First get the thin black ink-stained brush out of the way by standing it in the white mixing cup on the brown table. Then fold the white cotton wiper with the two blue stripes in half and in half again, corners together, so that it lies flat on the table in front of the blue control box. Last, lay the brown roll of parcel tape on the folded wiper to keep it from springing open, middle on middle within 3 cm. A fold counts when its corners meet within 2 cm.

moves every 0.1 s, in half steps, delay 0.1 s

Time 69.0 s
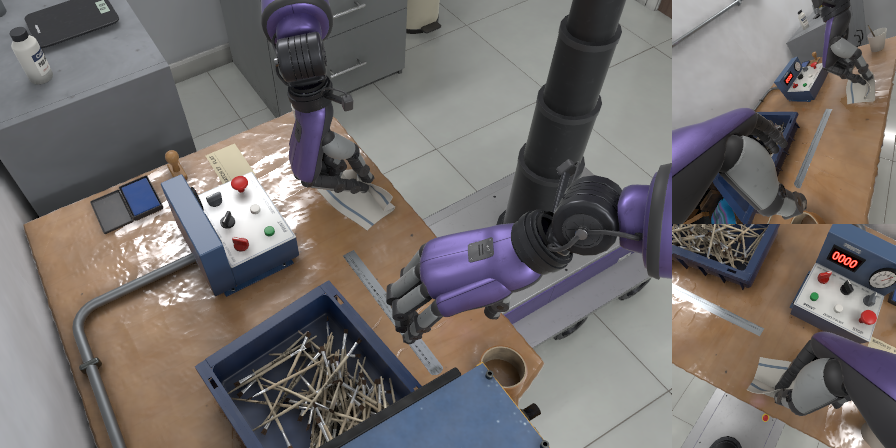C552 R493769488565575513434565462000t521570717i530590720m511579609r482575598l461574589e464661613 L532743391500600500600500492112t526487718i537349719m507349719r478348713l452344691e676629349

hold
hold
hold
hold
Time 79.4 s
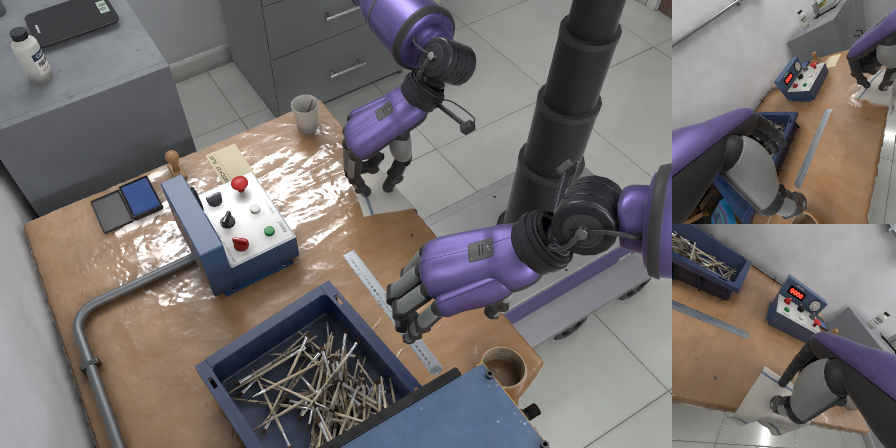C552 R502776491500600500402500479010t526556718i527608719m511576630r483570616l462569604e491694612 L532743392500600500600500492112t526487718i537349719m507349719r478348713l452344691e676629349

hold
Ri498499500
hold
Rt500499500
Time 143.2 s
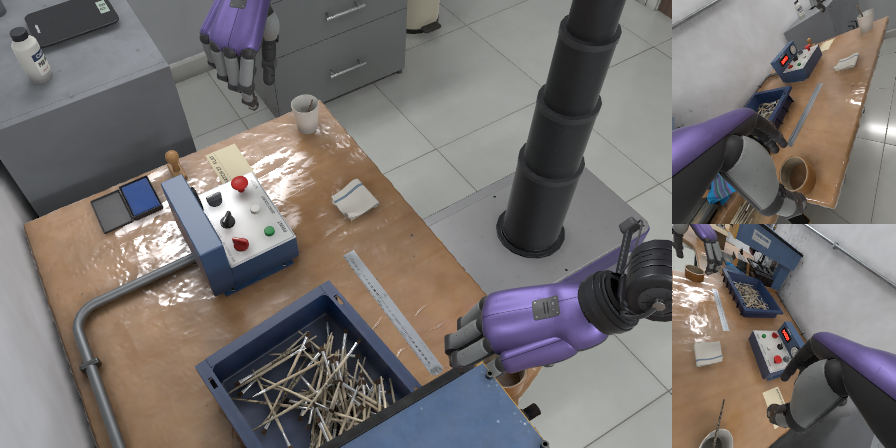C552 R439729524501600499466499406037t526538718i527625719m511577630r483571615l463569604e458608671 L556760376500600500600500492112t526487718i537349719m507349719r478348713l452344691e694625351

hold
hold
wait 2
R506500501
R507502503
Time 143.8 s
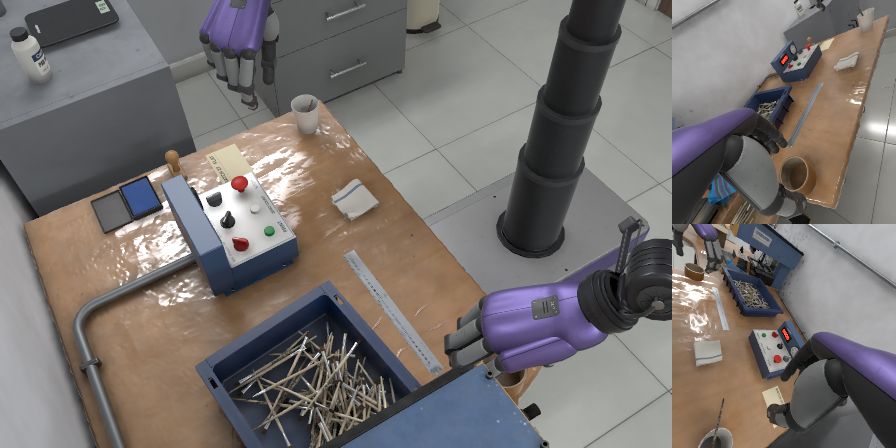C552 R439729524500600500466500406037t526538718i527625719m511577630r483571615l463569604e458608670 L556760376500600500600500492112t526487718i537349719m507349719r478348713l452344691e694625351

hold
hold
hold
L503506503t500498500i500501500r500502500l500502500
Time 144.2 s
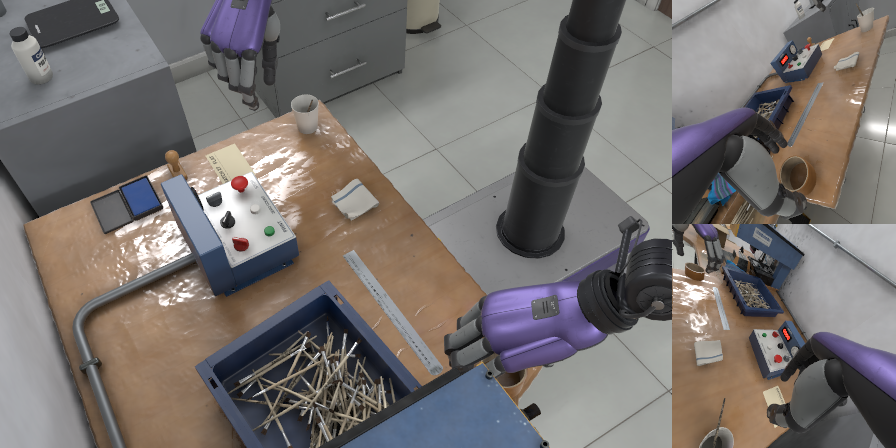C552 R439730524500600500466500406037t526538718i527625719m511577630r483571615l463569604e458608670 L556760376500600500600500492112t526487718i537349719m507349719r478348713l452344691e694625351

L500514502t500494500i500503500m500502500
L500526502t500498500i500501500m500501500
L500534502t500493500i500504500m500503500
L502538502t500502500i501500500m500501500e460524497
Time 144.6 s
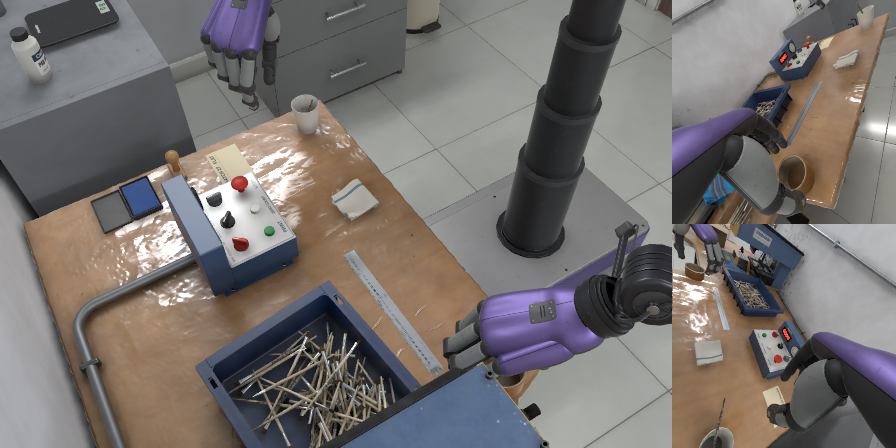C552 R439730524500600500466500406037t526538718i527625719m511577630r483571615l463569604e458608671 L555764377500600500600500492106t526483718i537351719m507350719r478349713l452346691e693627351

L502534502i500499500
L502524502i500499500
L505516503
L503506503
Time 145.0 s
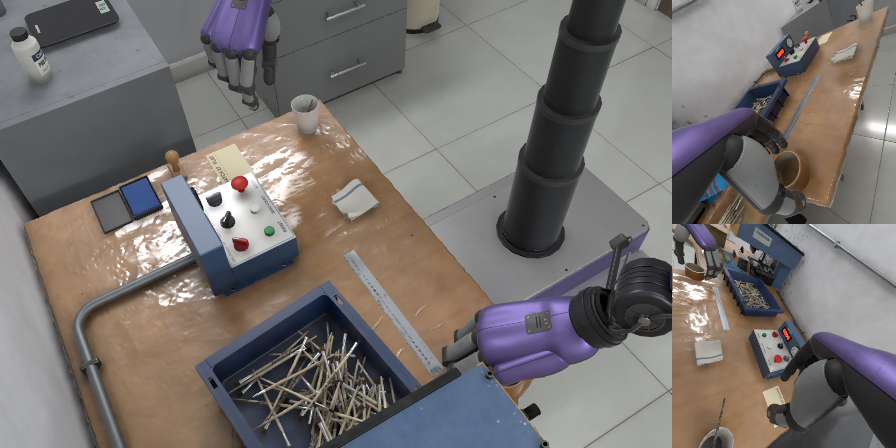C552 R439730524500600500466500406037t526538718i527625719m511577630r483571615l463569604e458608670 L555771377500600500600500492107t526485718i537351719m507351719r478349713l452346691e690630351

hold
hold
Lt500496500i500504500m500504500r500504500l500504500
Lt500488500i500512500m500512500r500512500l500512500
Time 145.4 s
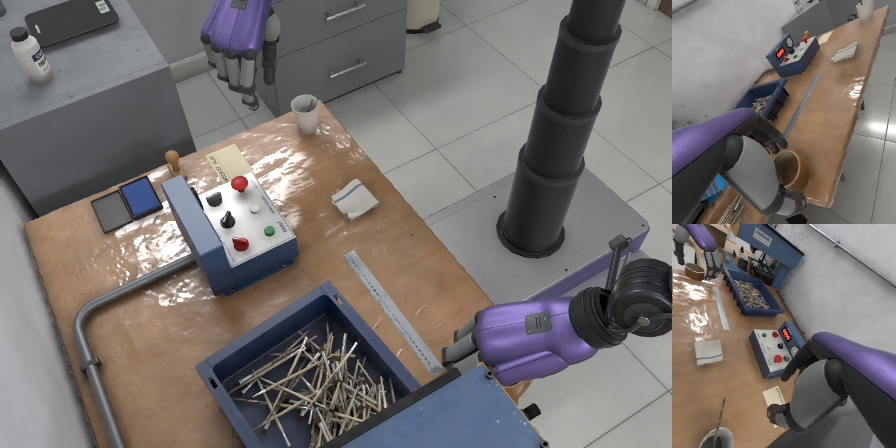C552 R439730524500600500466500406037t526538718i527625719m511577630r483571615l463569604e458608670 L555771376500600500600500492107t526485718i537351719m507351719r478349713l452346691e690630351

Li500512500m500512500r500512500l499512500
Lt500489500i500512500m500512500r500512500l499511500
Lt500491500i500511500m500512500r500512500l500511500
Lt500491500i500505500m500505500r500505500l500505500
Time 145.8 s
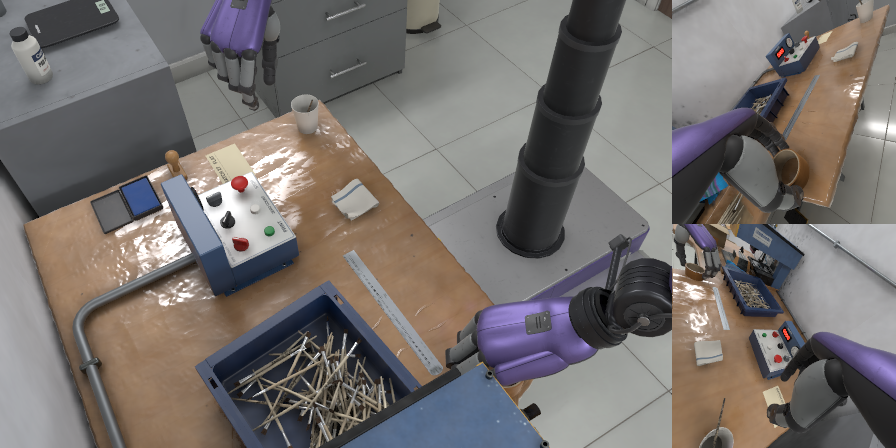C552 R439730524500600500466500406037t526538718i527625719m511577630r483571615l463569604e458608670 L555771376500600500600500492080t526472718i537366720m507366719r478364713l452362691e690630351

Lt500499500i500501500m500499500r500504500l500504500
Lt501494499i500502499m500499499l500501500
Lt501490498i500505499m500502499
Lt501489498i500506499m500503499
Lt500487498i500509499m500506499r500504500l500503500
